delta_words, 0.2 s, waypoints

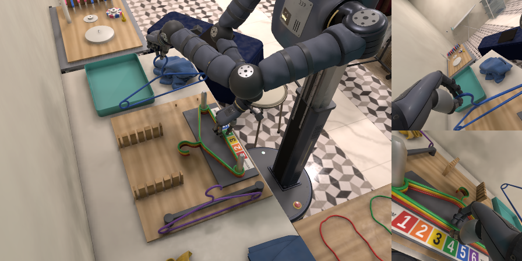R 121 1045 852, -4 100 2, -94 -3 -33, 14, tips 15 33 125, 24 61 126, 7 62 126, -10 42 57, -22 41 51. L -133 749 995, -16 98 10, 42 16 -89, 3, tips 15 -37 124, 23 -55 125, 6 -55 125, -9 -41 57, -21 -40 52. Base. Camera 1111, 0 77 64, 100 0 0

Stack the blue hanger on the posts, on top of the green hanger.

R left 4 up 27 near 2 tipnear 1 tipleft 2 open 11t500494499i500506499m500505499r500498506l501498506 L right 1 up 13 near 27 tipnear 2 ccw 9 tipright 4 close 3t502484494i498508497m500506497r499499499l500499499 B500500500
